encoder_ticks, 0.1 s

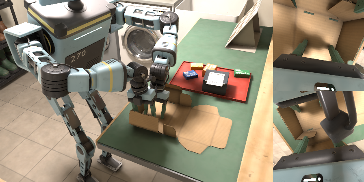R joints 116 21 -103 93 84 -74 -30, 528 -66 915, 15 2 -99, 96 22 15, 72. L joints 110 21 -109 91 89 -54 -7, 508 25 843, 6 -28 -96, -97 -23 0, 73. Torso joints 438. Base. Camera 1068 -724 1662, -54 60 -59, 77 63 -5
3370,2291,872,3109,3008,1206,1709,72,3303,2285,807,3080,3065,1437,1969,73,438,0,0,2048

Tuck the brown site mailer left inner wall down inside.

3369,2252,891,2995,3068,1170,1620,102,3290,2280,803,3065,3071,1441,1952,74,437,0,0,2048
